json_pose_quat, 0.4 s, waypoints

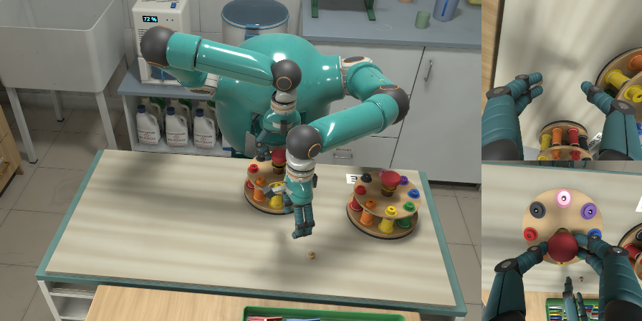R 404 -26 138, 0 0 -100, 1 100 0, 37, tips 0 -27 145, 12 27 146, -12 27 146. L 583 -4 90, 0 0 -100, -96 -27 0, 60, tips 0 39 145, 12 -38 146, -12 -38 146. Base. Camera 1326 -158 920, -76 3 -65, 3 100 1
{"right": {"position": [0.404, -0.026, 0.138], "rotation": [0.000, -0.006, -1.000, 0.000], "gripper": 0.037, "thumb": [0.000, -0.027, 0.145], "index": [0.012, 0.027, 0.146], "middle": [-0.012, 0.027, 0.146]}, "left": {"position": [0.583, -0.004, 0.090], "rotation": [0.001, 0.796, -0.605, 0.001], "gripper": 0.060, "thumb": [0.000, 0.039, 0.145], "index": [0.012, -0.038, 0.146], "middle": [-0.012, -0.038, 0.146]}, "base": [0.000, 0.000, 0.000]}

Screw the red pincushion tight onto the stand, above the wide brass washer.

{"right": {"position": [0.405, -0.025, 0.137], "rotation": [0.001, -0.028, -1.000, 0.003], "gripper": 0.022, "thumb": [0.000, -0.004, 0.136], "index": [0.012, 0.009, 0.141], "middle": [-0.012, 0.008, 0.141]}, "left": {"position": [0.584, -0.004, 0.090], "middle": [-0.012, -0.038, 0.147]}}
